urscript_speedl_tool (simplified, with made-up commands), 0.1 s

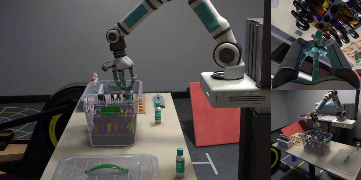R -51 482 1857, 20 98 -8, 34 1 94, 17, tips 0 -17 146, 16 -5 147, 10 14 146, -10 13 146, -16 -5 147. Base. Camera 718, -1 26 97, 100 3 0

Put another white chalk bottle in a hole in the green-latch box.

speedl(in_tool([0.033, 0.000, 0.130, 0.00, 0.00, 0.00]), a=5)
rq_move(251)
set_thumb([0.000, 0.000, 0.000])
set_index([-0.002, -0.010, -0.006])
set_middle([0.014, -0.001, 0.005])
set_ring([0.000, 0.000, 0.000])
set_little([0.000, 0.000, 0.000])
set_base([0.000, 0.000, 0.00])
